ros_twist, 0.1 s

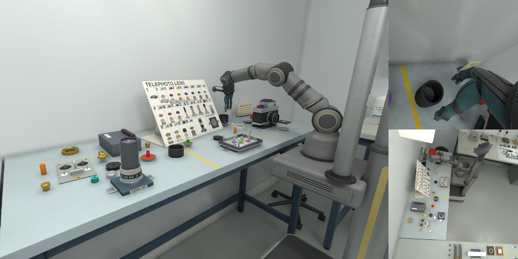R 623 -45 87, 0 1 -100, 46 -89 0, 75, tips 13 -5 104, 20 83 106, 6 83 105. Base. Camera -224 948 314, 73 -62 -27, -65 -76 2

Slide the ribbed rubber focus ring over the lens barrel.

twist: {linear: {x: 0.000, y: 0.000, z: 0.000}, angular: {x: 0.00, y: 0.00, z: 0.00}}
gripper: {position: 0.075}
thumb: {thumb_x: 0.000, thumb_y: 0.000, thumb_z: 0.000}
index: {index_x: 0.000, index_y: 0.000, index_z: 0.000}
middle: {middle_x: 0.000, middle_y: 0.000, middle_z: 0.000}
cmd_vel: {linear: {x: 0.000, y: 0.000}, angular: {z: 0.00}}
